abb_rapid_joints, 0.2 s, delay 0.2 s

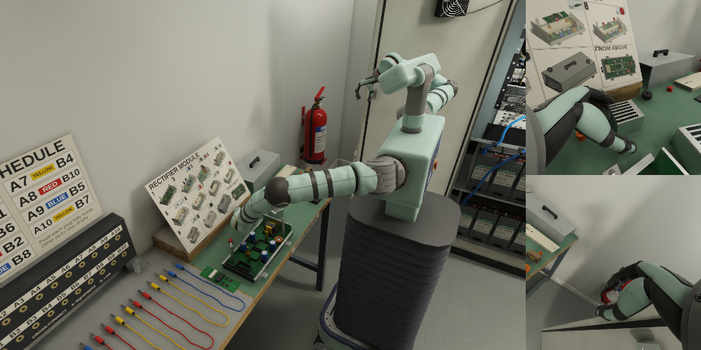R joints 133 134 -99 137 -121 102 -172, 296 -408 371, 0 0 -100, 98 -18 0, 39, tips 13 14 105, 20 64 106, 5 65 105. L joints 79 58 -126 73 44 35 89, 539 249 34, -9 -70 -71, -99 14 0, 69, tips 12 2 105, 20 -80 105, 5 -80 105. Torso joints 322. Base. Camera -119 1124 995, 45 -69 -57, -85 -53 -4
T_ROB_R: MoveAbsJ [133.4,133.6,-99.1,137.3,-120.6,102.3,-172.0], vmax, fine, tool0;
T_ROB_R: g_MoveTo 38.5;
T_ROB_R: Set_thumb [12.9,13.5,104.9];
T_ROB_R: Set_index [20.0,64.5,105.8];
T_ROB_R: Set_middle [5.4,64.8,105.5];
T_ROB_L: MoveAbsJ [78.8,57.7,-125.8,73.2,43.8,35.4,89.0], vmax, fine, tool0;
T_ROB_L: g_MoveTo 69.3;
T_ROB_L: Set_thumb [12.2,1.6,104.7];
T_ROB_L: Set_index [20.2,-80.4,105.1];
T_ROB_L: Set_middle [5.3,-80.2,105.4];
Set_torso [322.1];
Set_base [0.0,0.0,0.0];

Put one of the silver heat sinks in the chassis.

T_ROB_R: Set_thumb [12.8,13.3,104.8];
T_ROB_R: Set_middle [5.4,64.2,105.4];
T_ROB_L: g_MoveTo 55.6;
T_ROB_L: Set_thumb [12.4,-4.0,104.8];
T_ROB_L: Set_index [20.2,-70.4,105.1];
T_ROB_L: Set_middle [5.2,-72.2,105.4];
